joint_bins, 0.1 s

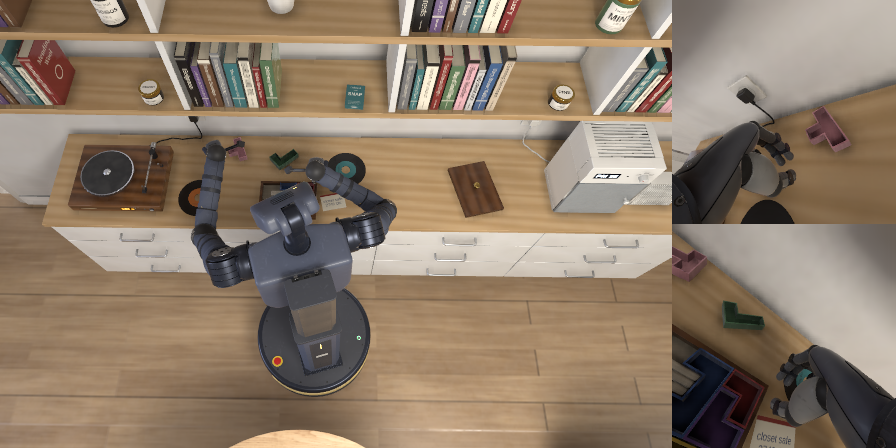R joints 30 27 -41 121 12 -107 61, 485 -154 110, -6 2 -100, 95 -30 -6, 25, tips 15 27 124, 23 67 125, 7 67 126, -10 40 66, -22 39 59. L joints 43 16 -28 78 12 -78 33, 686 196 100, 3 -1 -100, -98 -18 -3, 12, tips 15 -33 125, 24 -60 126, 6 -60 125, -10 -40 66, -21 -39 60. Torso joints 640. Base. Camera -514 47 1829, 41 -12 -91, -28 -96 0

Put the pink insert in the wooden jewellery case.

128 128 128 128 128 128 128 68 128 128 128 128 128 128 128 128 128 128 128 128 128 128 128 139 118 125 101 129 140 121 32 128 128 128 128 128 128 128 128 128 128 128 128 128 128 128 128 128 128 128
